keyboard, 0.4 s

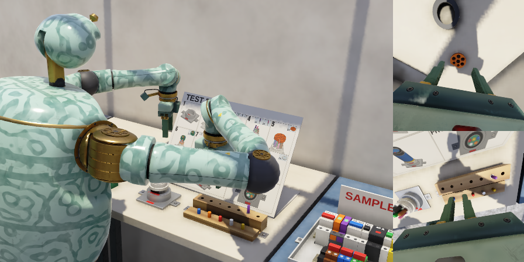R 62 639 1227, 0 100 0, 82 0 -57, 19. L -95 672 1693, -1 100 1, 16 -1 99, 65. Base. Camera 748, 1 37 93, 100 -2 0

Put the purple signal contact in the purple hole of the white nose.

R> d76 f14 s33
